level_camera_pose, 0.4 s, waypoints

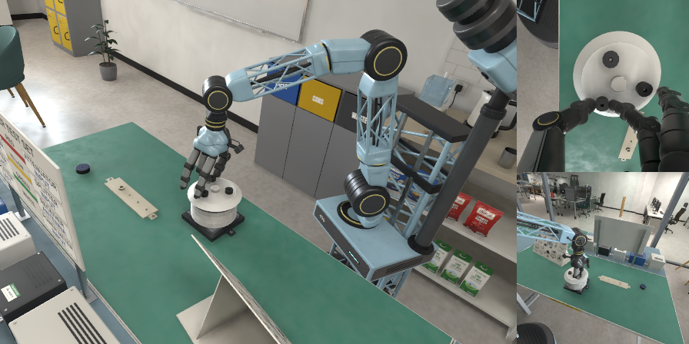R -70 672 922, -1 100 0, -57 0 -82, 20, tips 0 -24 175, 30 99 175, 0 19 178, -30 95 176. Base. Camera 826, 7 57 82, 99 -12 0
R482668481499600500443500418020t500500500i500500500m500500500r500500500 B500500500

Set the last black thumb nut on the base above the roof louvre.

R483668481499600500404499471005t500508497m500487495
